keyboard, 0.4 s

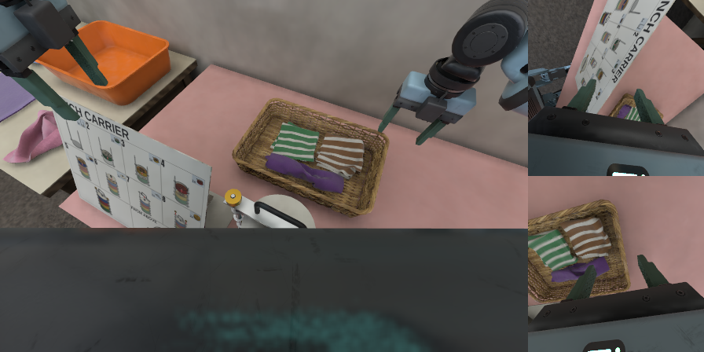R 313 359 321, -2 100 1, 90 2 -44, 74. L -276 211 266, -1 100 0, 16 0 99, 69. Base. Head 0 60. Camera 1353, 0 87 50, 100 0 0

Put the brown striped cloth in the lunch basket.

R> d18 r35 s42 l1 z13 L> z15
